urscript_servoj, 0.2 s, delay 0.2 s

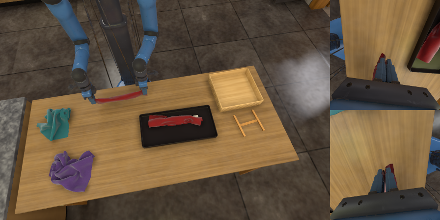R joints -3 -15 123 -1 -97 -88, 375 -204 82, 18 0 -98, -98 0 -18, 11. L joints -20 -13 121 -3 -98 -71, 370 124 81, 17 0 -99, 99 0 17, 6. Torso joints 757. Base. Camera 1028 157 1121, -44 6 -90, 18 98 -2
servoj([-0.0441, -0.2627, 2.1393, -0.0091, -1.7004, -1.5307]) # right
rq_move(225) # right
servoj([-0.3478, -0.2287, 2.1091, -0.0581, -1.7185, -1.2412]) # left
rq_move(238) # left
set_torso([0.757])
set_base([0.000, 0.000, 0.0000])

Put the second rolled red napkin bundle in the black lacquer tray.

servoj([-0.0460, -0.2627, 2.1400, -0.0102, -1.7010, -1.5292]) # right
rq_move(230) # right
servoj([-0.3458, -0.2297, 2.1100, -0.0573, -1.7174, -1.2430]) # left
rq_move(241) # left
set_base([0.000, 0.009, 0.0000])
